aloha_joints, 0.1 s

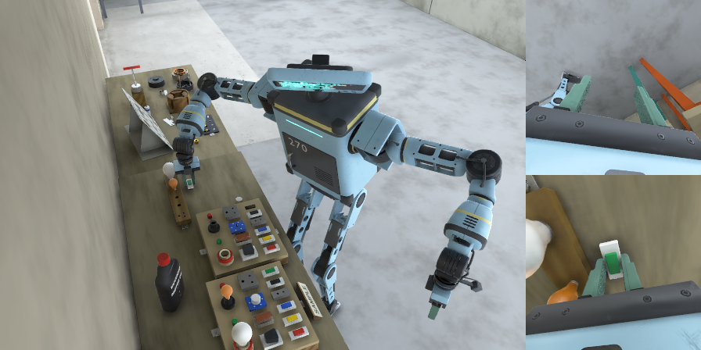R joints 81 83 -96 106 -102 62 -35, 348 -486 30, 0 0 -100, -88 48 0, 25. L joints 66 106 -80 100 96 -60 96, 249 646 107, 0 1 -100, 97 24 0, 68. Torso joints 479. Base. Camera 1151 802 1258, -55 -55 -63, -70 72 -2
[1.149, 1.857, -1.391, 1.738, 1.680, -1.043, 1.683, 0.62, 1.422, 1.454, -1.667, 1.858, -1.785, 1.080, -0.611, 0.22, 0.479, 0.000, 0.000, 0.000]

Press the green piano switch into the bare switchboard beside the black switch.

[1.149, 1.857, -1.391, 1.738, 1.680, -1.043, 1.683, 0.62, 1.427, 1.459, -1.663, 1.873, -1.786, 1.091, -0.610, 0.00, 0.479, 0.000, 0.000, 0.000]
